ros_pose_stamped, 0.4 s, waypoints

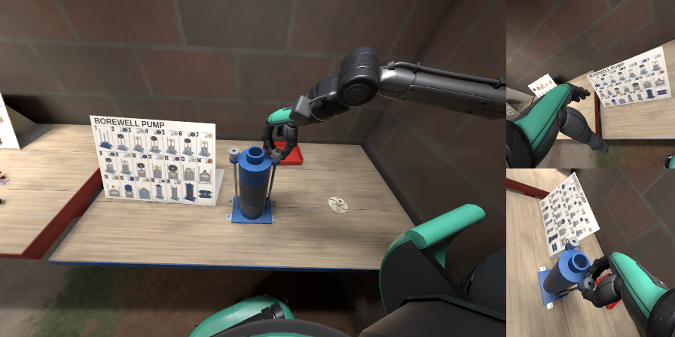R 409 -208 1033, -2 1 -100, 92 39 -2, 19, tips 15 30 124, 23 63 125, 6 64 125, -10 41 59, -21 40 53. L 425 246 1210, 0 0 -100, -100 0 0, 96, tips 15 12 123, 21 -106 124, 4 -106 125, -13 -107 122, -28 -104 102. Base. Head -20 40. Camera 128 -30 1308, 64 -26 -72, -34 -94 4
right_pose: {position: {x: 0.4093, y: -0.2076, z: 1.0331}, orientation: {x: -0.552, y: -0.834, z: 0.003, w: 0.010}}
right_gripper: {position: 0.0189}
right_thumb: {thumb_x: 0.0151, thumb_y: 0.0296, thumb_z: 0.1243}
right_index: {index_x: 0.0234, index_y: 0.0628, index_z: 0.1250}
right_middle: {middle_x: 0.0058, middle_y: 0.0642, middle_z: 0.1253}
right_ring: {ring_x: -0.0099, ring_y: 0.0406, ring_z: 0.0590}
right_little: {little_x: -0.0215, little_y: 0.0401, little_z: 0.0531}
left_pose: {position: {x: 0.4255, y: 0.2459, z: 1.2104}, orientation: {x: -0.707, y: 0.707, z: 0.000, w: 0.002}}
left_gripper: {position: 0.0960}
left_thumb: {thumb_x: 0.0151, thumb_y: 0.0120, thumb_z: 0.1231}
left_index: {index_x: 0.0211, index_y: -0.1057, index_z: 0.1242}
left_middle: {middle_x: 0.0040, middle_y: -0.1062, middle_z: 0.1253}
left_ring: {ring_x: -0.0125, ring_y: -0.1069, ring_z: 0.1215}
left_little: {little_x: -0.0281, little_y: -0.1044, little_z: 0.1022}
base: {forward: 0.0000, left: 0.0000, turn_left: 0.000}
head: {pan: -0.349, tilt: 0.699}

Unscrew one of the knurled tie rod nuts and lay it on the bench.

right_pose: {position: {x: 0.4095, y: -0.2064, z: 1.0344}, orientation: {x: -0.166, y: -0.986, z: 0.002, w: 0.010}}
right_gripper: {position: 0.0044}
right_thumb: {thumb_x: 0.0167, thumb_y: 0.0569, thumb_z: 0.1141}
right_index: {index_x: 0.0218, index_y: 0.0517, index_z: 0.1210}
right_middle: {middle_x: 0.0055, middle_y: 0.0490, middle_z: 0.1191}
right_ring: {ring_x: -0.0099, ring_y: 0.0421, ring_z: 0.0560}
right_little: {little_x: -0.0216, little_y: 0.0415, little_z: 0.0505}
left_pose: {position: {x: 0.4251, y: 0.2468, z: 1.2105}, orientation: {x: -0.707, y: 0.707, z: 0.000, w: 0.000}}
base: {forward: 0.0000, left: 0.0001, turn_left: 0.001}
head: {pan: -0.345, tilt: 0.696}
